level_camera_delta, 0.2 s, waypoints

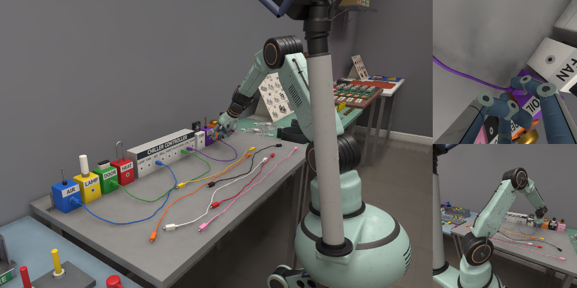R 16 494 1427, -39 88 27, -72 -47 50, 28, tips 0 28 102, 17 9 147, -17 10 146. Base. Camera 1354, 0 34 94, 100 -1 0

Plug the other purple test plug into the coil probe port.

R500500500500500500498t500500499i496498500m504498500
